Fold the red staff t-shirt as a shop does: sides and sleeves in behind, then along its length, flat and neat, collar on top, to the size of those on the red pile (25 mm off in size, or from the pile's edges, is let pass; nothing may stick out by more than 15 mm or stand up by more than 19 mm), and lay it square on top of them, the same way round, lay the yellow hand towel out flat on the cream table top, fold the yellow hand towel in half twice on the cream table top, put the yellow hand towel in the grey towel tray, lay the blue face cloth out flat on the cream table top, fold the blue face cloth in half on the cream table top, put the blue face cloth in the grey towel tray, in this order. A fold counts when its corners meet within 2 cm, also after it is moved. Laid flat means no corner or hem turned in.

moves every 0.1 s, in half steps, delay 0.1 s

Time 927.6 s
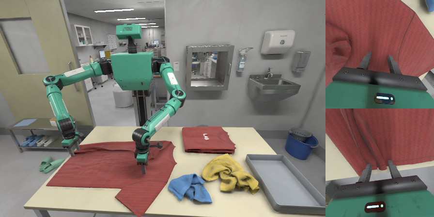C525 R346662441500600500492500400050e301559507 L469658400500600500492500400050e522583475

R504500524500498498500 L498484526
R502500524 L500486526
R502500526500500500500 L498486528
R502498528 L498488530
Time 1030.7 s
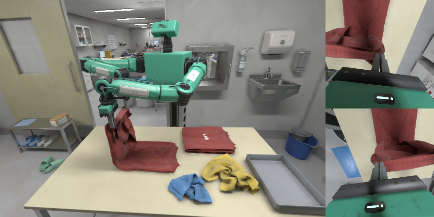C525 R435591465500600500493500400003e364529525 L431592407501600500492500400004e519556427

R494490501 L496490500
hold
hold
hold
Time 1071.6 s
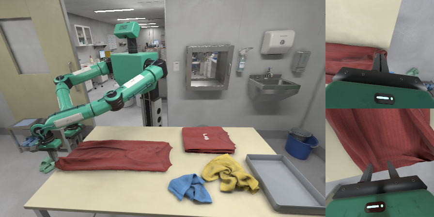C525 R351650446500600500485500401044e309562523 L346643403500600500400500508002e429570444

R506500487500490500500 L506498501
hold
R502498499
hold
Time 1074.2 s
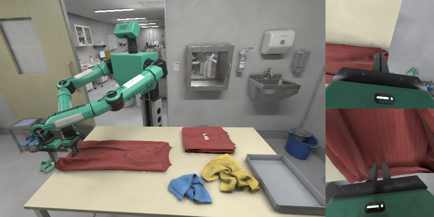C525 R346663441500600500493500400015e314570519 L346643403500600500400500507002e429570444

R478498502
R478498502
R476498503
R476498503
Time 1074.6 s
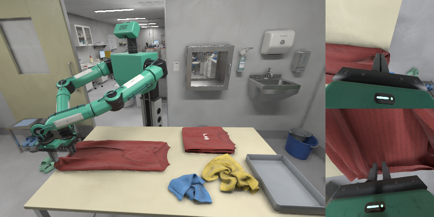C525 R339663442500600500493500400015e312569522 L346643403500600500400500507002e429570444

R476498503
R478498502
R478498502
R485498502
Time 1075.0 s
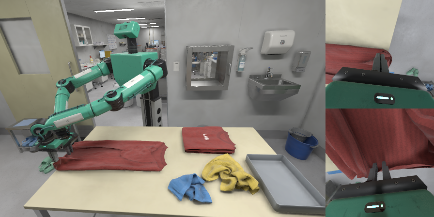C525 R334663442500600500493500400015e311569523 L346643403500600500400500507002e429570444

R492498503
R497498502
hold
hold
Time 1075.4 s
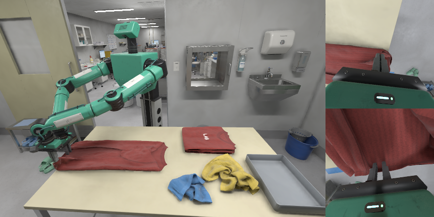C525 R332663442500600500493500400015e310569524 L346643403500600500400500507002e429570444

hold
hold
R503496501
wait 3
R503490501 L502496503501500502500
R502480503 L496494505500500504500
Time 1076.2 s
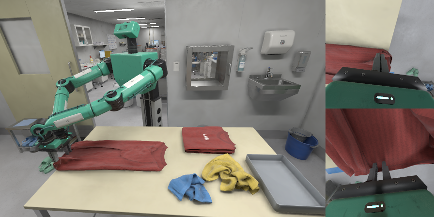C525 R332663442500600500493500400015e310569524 L346643403500600500400500507002e429570444

R501468509 L490492506501500509500
R502458518 L485490510501500513500
R504456526 L480492513501500516500
R507460533 L481492514501500516500
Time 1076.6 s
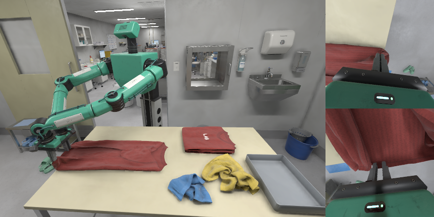C525 R333655445499600500493500400015e306564527 L341642404491600501401491507002e431571442

R511468540502500499500 L483494515502500515500
R516474544e480478524 L488496515503500512500
R520480547 L490500514502500511500e506502499
R521484546 L491504515500500512500e505508497
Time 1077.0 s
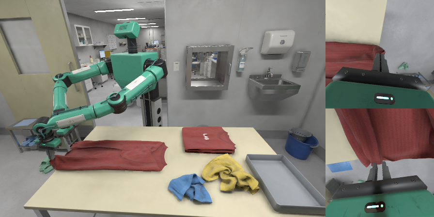C525 R335650454500600500493500400015e302560532 L338641407483598502402483507002e433573441

R523486547 L493508519500500512500e506514499
R524488549 L494516520501500509500e506518506
R524490546 L492522524501500509500
R525494543500500500495 L491528531500500512500
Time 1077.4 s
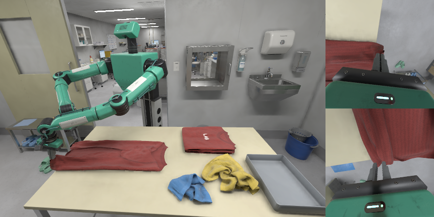C525 R340647464500600500493500400015e298558538 L335644410476597502403475507002e436576440

R524496542 L492532533501500513500
R524496539500500500494 L492532536501500513500
R525498536 L493532538501500509500
R525498536500500500495 L494532539500500504500
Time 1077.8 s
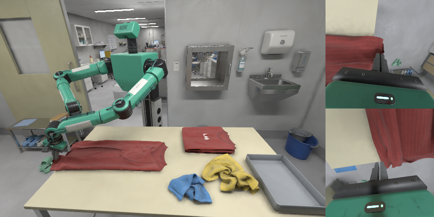C525 R345646473500600500493500400005e296558544 L333653419467594503406467507002e440584441

R524498530 L493530538
R522498524 L496528535
R518498517 L498520527
R512498511 L500512519
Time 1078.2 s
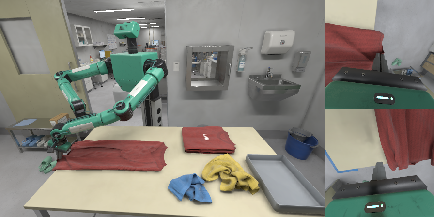C525 R349646478500600500493499400000e295558545 L331659426466594503406466507002e439587444

L502504511
hold
hold
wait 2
L503496501498500501516
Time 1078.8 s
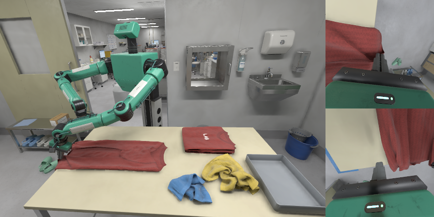C525 R350646479500600500493500400000e295558546 L331660427466594503406466507002e439589445

L503490501498500501526
L508474502
L514456500500498500507
L523446500500496500500
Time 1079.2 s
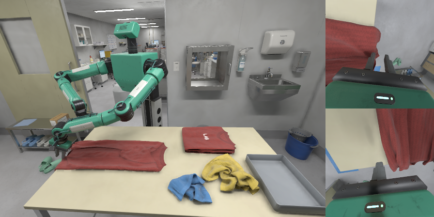C525 R350646479500600500493500400000e295558546 L332655427466594502406466507032e442587442

L535446499502490496507e530480469
L547458499503480493500e532482468
L554472499504474491506
L566482499505472490500
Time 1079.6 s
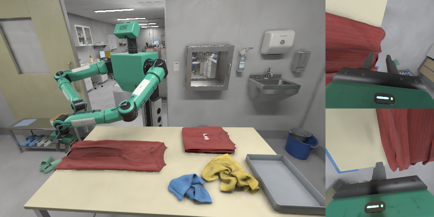C525 R350646479500600500493500400000e295558546 L340647427469595500405469496045e448584436

R503498501 L575480500507472489507
L587482500506472487500
L596484499504472488505
L599486499505472490500
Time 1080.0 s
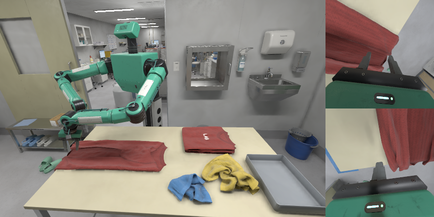C525 R350647479500600500493500400000e295558546 L359643427479598497406479472057e464584429

L602488500505474490506
L600490501504474488500
L600492501504474488506
L600492501505476490500e572494488
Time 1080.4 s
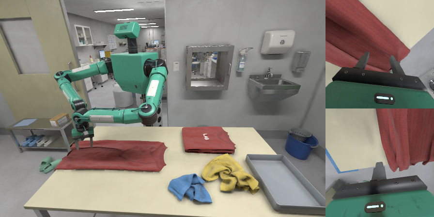C525 R350646479500600500493500400000e295558546 L378641427486599496412486455069e477585426

L600492501505476490505
L600494501505476490500
L598496502505474490506
L599498504505472490500
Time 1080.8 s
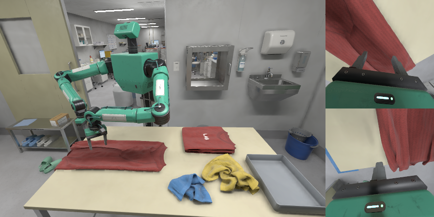C525 R350646479500600500493500400000e295558546 L403639427495600498423495436080e499584424

L599498504504472491504
L598500502503474493500
L595502504501476497503
L596504506499476498500
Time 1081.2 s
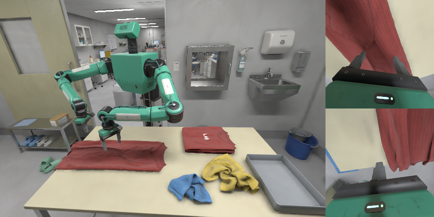C525 R350646479500600500493500400000e295558546 L422639427500600500436499423087e512583426

L596506506500476500503
L597508508502476499500
L595508509502478499503e585468527
L595510509500478500500
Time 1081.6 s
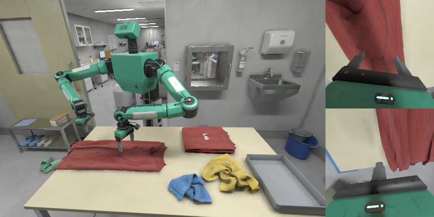C525 R350646479500600500493500400000e295558546 L445641428500600500453500412093e538577432

L595512509500478500504
L592512508500476500500
L592514508500474500504
L591516509500472500500
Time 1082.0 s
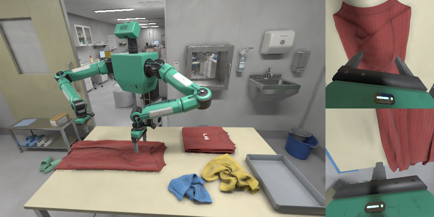C525 R350646479500600500493500400000e295558546 L466644430499600499470499405101e556568442

L586518510502472499504
L570520506502472499500
L553524505499474498500
L541532505499484498500
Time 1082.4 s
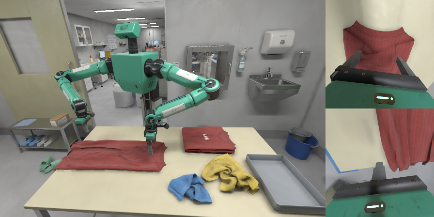C525 R350646479500600500493500400000e295558546 L481648431500600500488500401105e565561448

L531538504
L518532503
L507520503
hold
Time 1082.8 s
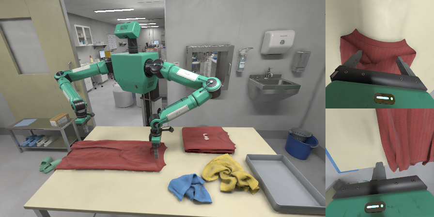C525 R350646479500600500493500400000e295558546 L486656431500600500493500400105e567560450

hold
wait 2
L498498501
L497498502
L497498502
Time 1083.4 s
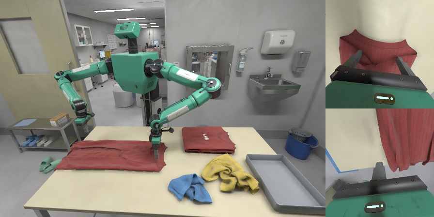C525 R350646479500600500493500400000e295558546 L486657431500600500493500400105e567560450

hold
hold
L499510503
L502522503
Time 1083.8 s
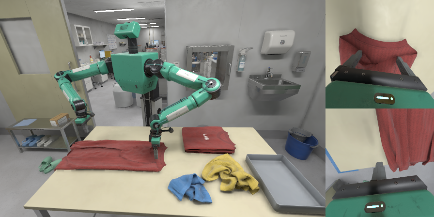C525 R350646479500600500493500400000e295558546 L486657431500600500493500400105e567560450

L503528505
L503524505
L500514504
L499504503
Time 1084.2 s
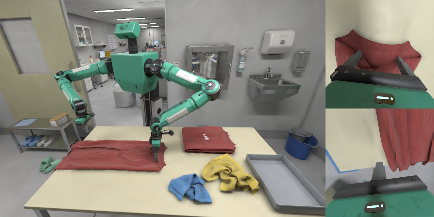C525 R350646479500600500493500400000e295558546 L486662432500600500493500400105e566563450

hold
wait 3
L499500503
L499502503
L499502503501500502500
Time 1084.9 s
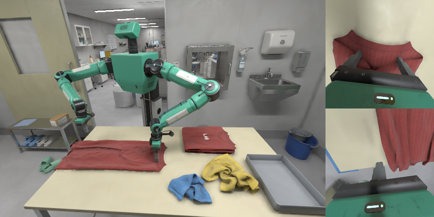C525 R350646479500600500493500400000e295558546 L486663432500600500493500400105e566563449

L501502502
hold
L499502503
hold
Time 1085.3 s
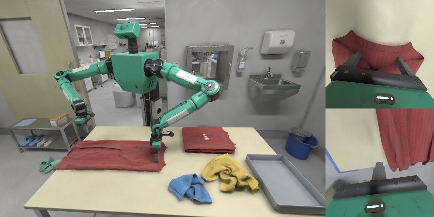C525 R350646479500600500493500400000e295558546 L486664432499600500493500400105e566563450

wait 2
L501500502
L506500501
L510502501
L514502500
L519502500
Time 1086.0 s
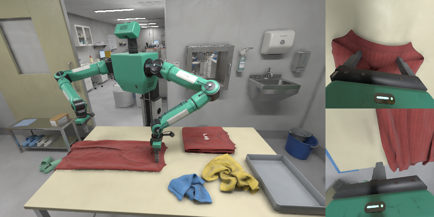C525 R350646479500600500493500400000e295558546 L487664432499600500493500400105e566563450

L522502501
L527502502
L531502500499500498500
L531502500
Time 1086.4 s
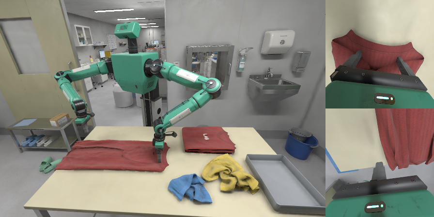C525 R350646479500600500493500400000e295558546 L492664431499600500493500400105e569559452

L532502499
L532502499
L531502500
L531502500
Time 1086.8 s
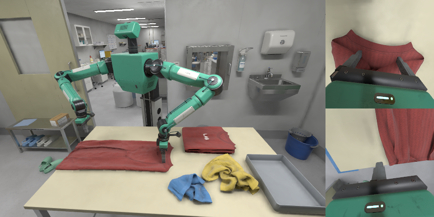C525 R350646479500600500493500400000e295558546 L497664431499600500493500400105e571556453

L527502502
L524502501
L519502500
L514502500
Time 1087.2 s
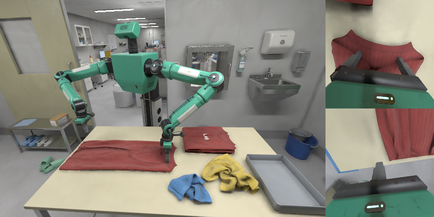C525 R350646479500600500493500400000e295558546 L503664431499600500493500400105e573552455

L511502503
hold
hold
hold
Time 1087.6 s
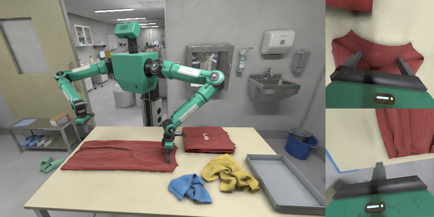C525 R350646479500600500493500400000e295558546 L505664430499600500493500400105e573551456

R508508490
R517516478497500499500
R523524469496500500500
R524530466494502499500
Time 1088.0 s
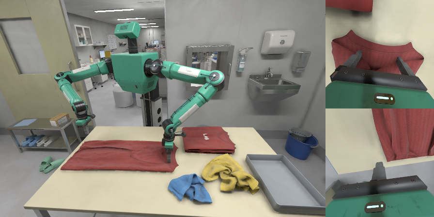C525 R352649476500600499493499400000e296560543 L505664431500600500493500400105e573551456

R524536471494500499500
R519540478496500500500
R515540486496500500500e517518478
R507534493e514516484
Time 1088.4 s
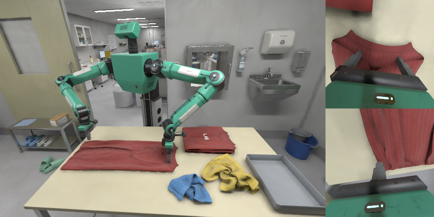C525 R357659469500600495492496400000e302567535 L505664430500600500493500400105e573551456

R503520498
hold
hold
hold
hold
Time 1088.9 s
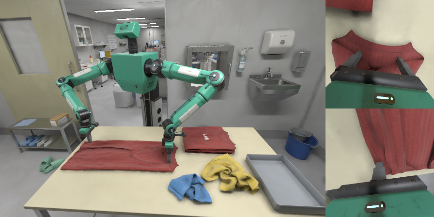C525 R358661469500600495492495400000e303568535 L505664430499600500493500400105e573551456

R498498501
R497498502
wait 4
R499500503
hold
R499502503
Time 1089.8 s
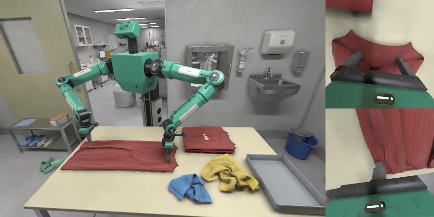C525 R357661469500600495492495400000e302568535 L505664430499600500493500400105e573551456

R500502500
hold
R501500502
hold
